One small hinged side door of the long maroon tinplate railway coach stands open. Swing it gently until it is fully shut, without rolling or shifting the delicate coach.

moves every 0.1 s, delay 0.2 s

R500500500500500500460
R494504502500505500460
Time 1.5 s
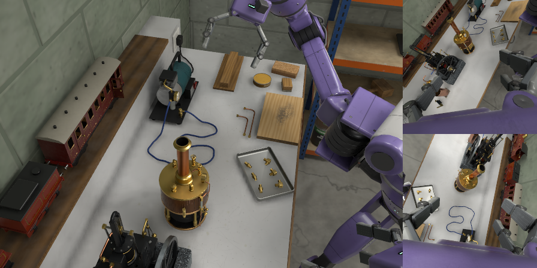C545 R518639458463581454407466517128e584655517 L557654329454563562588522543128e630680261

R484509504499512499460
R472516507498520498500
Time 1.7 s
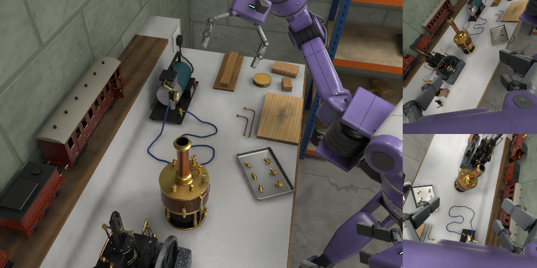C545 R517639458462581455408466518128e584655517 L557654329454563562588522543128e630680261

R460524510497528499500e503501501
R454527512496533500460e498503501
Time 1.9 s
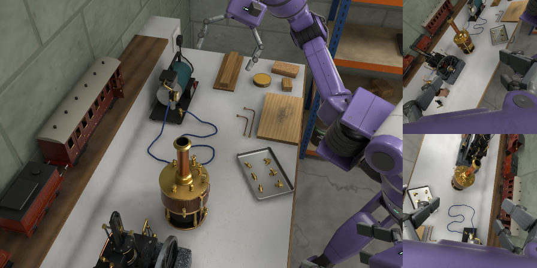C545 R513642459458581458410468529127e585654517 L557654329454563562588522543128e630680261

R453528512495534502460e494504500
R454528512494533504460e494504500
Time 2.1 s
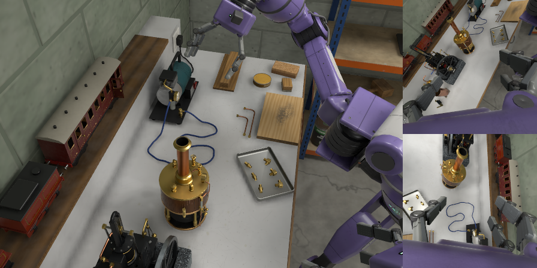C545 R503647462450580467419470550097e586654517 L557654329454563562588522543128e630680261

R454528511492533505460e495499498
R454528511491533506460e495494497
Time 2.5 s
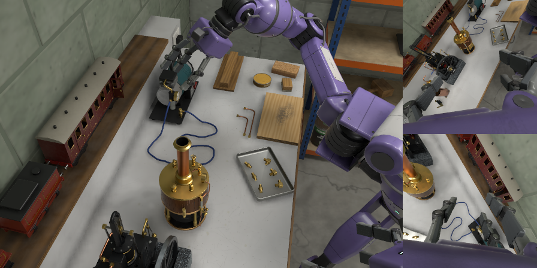C545 R483660467435575489456475586056e583655517 L557654329454563562588522543128e630680261

R455530512489530512460
R459527510489527512460
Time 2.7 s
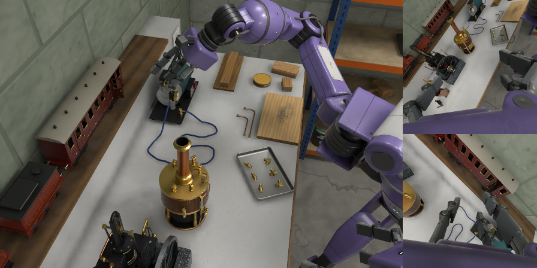C545 R473666470429571500479479596048e581653516 L557654329454563562588522543128e630680261

R465523508490523511467
R473518507492518510500
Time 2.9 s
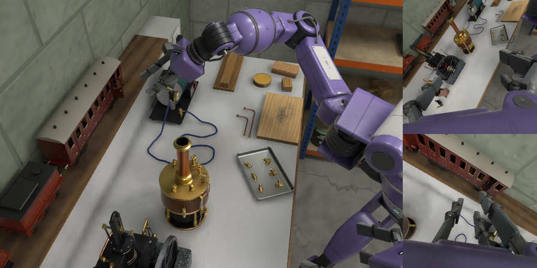C545 R463673473425565511503487599024e578652514 L557654329454563562588522543128e630680261

R482513505495512508500
R490507503497507505500
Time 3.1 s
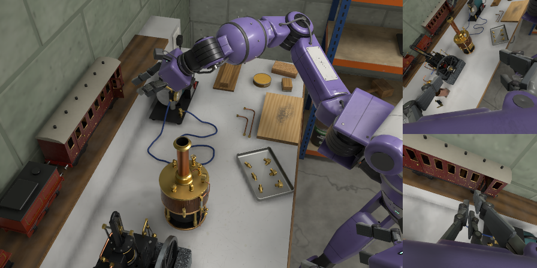C545 R456678475422560519519495598005e572651512 L557654329454563562588522543128e630680261

hold
R499500500
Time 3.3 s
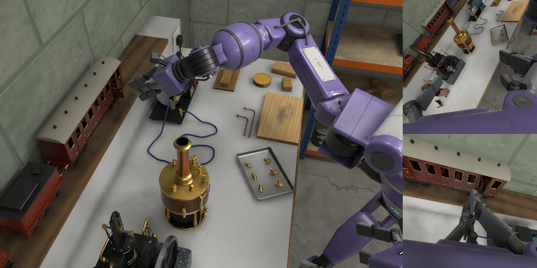C545 R452680476421557523527499596000e569652511 L557654329454563562588522543128e630680261

hold
hold
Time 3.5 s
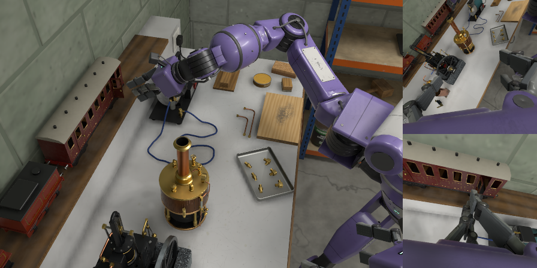C545 R452680476421556523528500596000e569652511 L557654329454563562588522543128e630680261

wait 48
R493501502
R486503504
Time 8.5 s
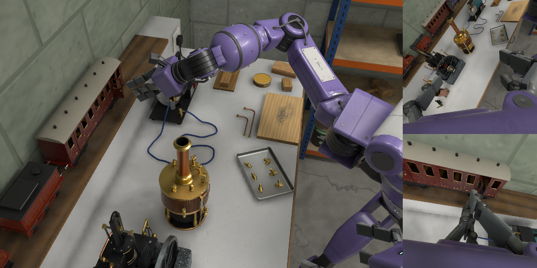C545 R452680476421556523528500596000e568652511 L557654329454563562588522543128e630680261

R485504506
R487503507
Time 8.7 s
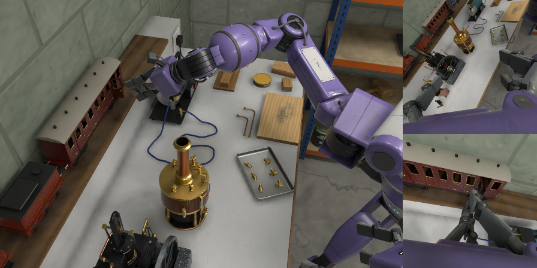C545 R450680476421556523528500596000e568652511 L557654329454563562588522543128e630680261

R492502508
R497501509
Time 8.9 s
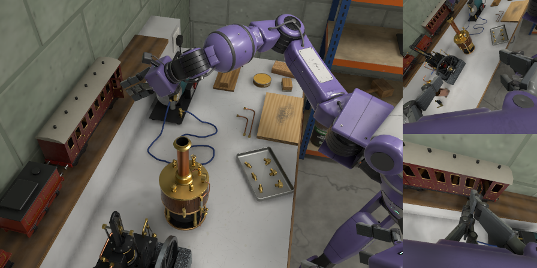C545 R446681478421557523528500596000e566652510 L557654329454563562588522543128e630680261

R500500509
R500500509
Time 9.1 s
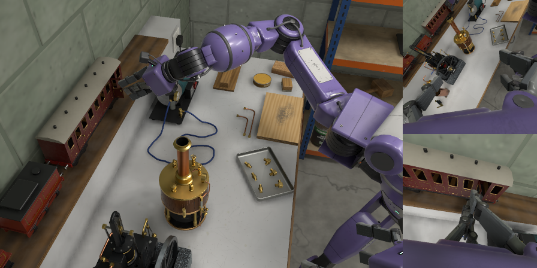C545 R445682480421556523528500596000e565652510 L557654329454563562588522543128e630680261

R500500508
R499500508
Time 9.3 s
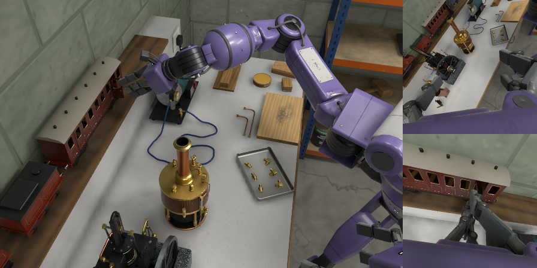C545 R445682482421556523528500596000e566652510 L557654329454563562588522543128e630680261

R498500508
R497500508
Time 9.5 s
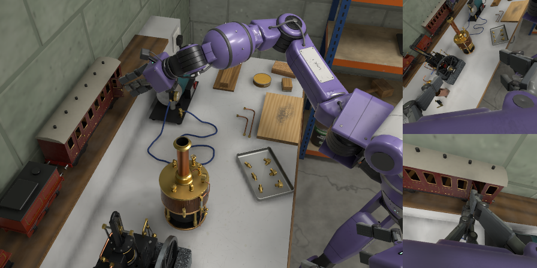C545 R445682483421556523528500596000e567652510 L557654329454563562588522543128e630680261

R496500508
R496500507
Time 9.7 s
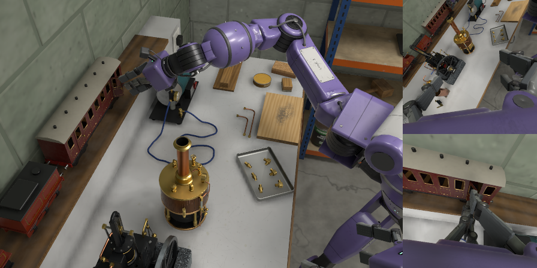C545 R444682485421556523528500596000e567652511 L557654329454563562588522543128e630680261

R496500507
R496500507
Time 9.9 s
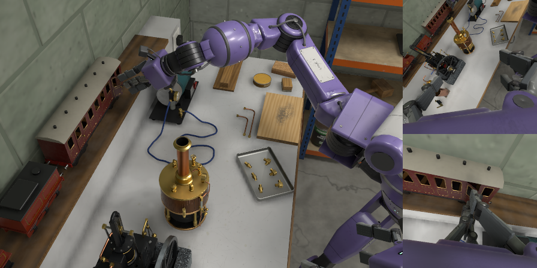C545 R443682487421556523528500596000e567652511 L557654329454563562588522543128e630680261

R496500505
R496500503
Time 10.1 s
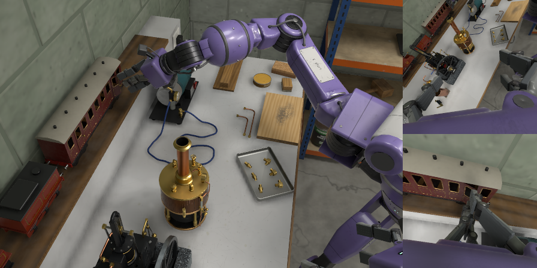C545 R442682489421556523528500596000e567652510 L557654329454563562588522543128e630680261

R496500502
R496500501
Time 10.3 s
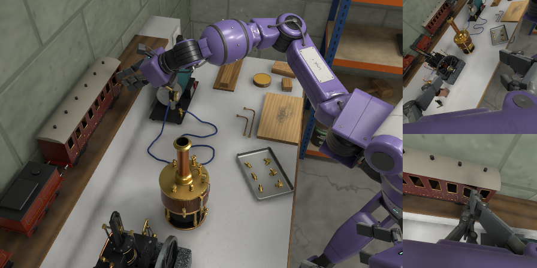C545 R441682490421556523528500596000e567652510 L557654329454563562588522543128e630680261

R496500501
R497500501
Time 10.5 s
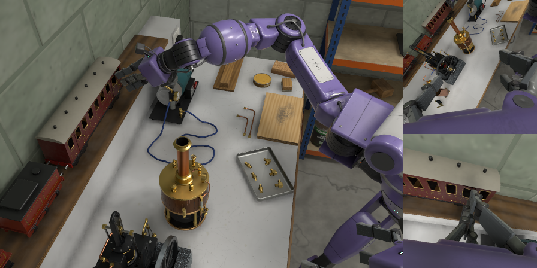C545 R441682490421556523528500596000e567652510 L557654329454563562588522543128e630680261

hold
hold
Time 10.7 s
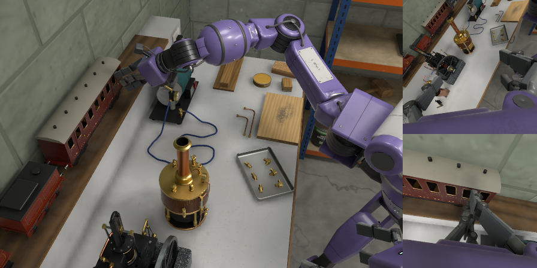C545 R440682490421556523528500596000e566652510 L557654329454563562588522543128e630680261

hold
hold
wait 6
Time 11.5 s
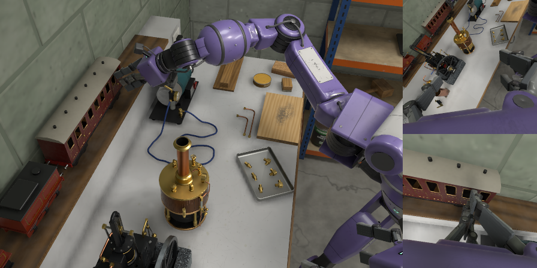C545 R440682490421556523528500596000e566652510 L557654329454563562588522543128e630680261

hold
hold
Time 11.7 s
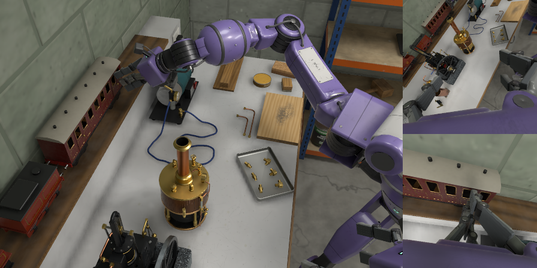C545 R440682490421556523528500596000e566652510 L557654329454563562588522543128e630680261

hold
hold
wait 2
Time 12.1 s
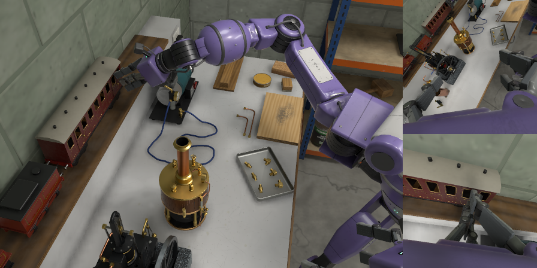C545 R440682490421556523528500596000e566652510 L557654329454563562588522543128e630680261

hold
R501500500
R502500499
R505500499
R510499498500500500540
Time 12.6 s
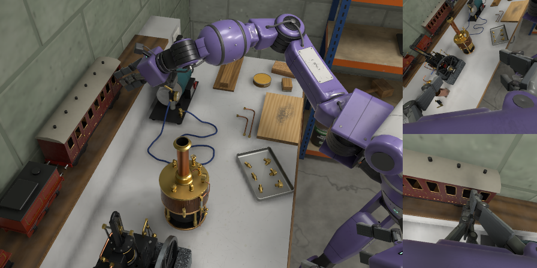C545 R440682490421556523528500596000e566652510 L557654329454563562588522543128e630680261

R518497496500500500540
R525494494500500500540
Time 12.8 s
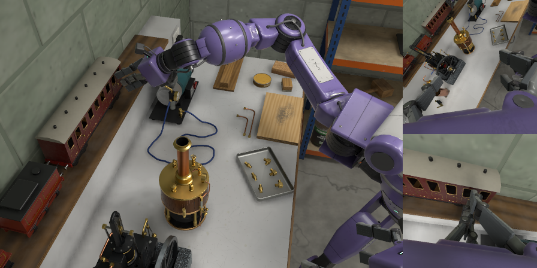C545 R441682490421556523528500596000e567652510 L557654329454563562588522543128e630680261

R531489492500500499540
R536485491500500499540e525497507
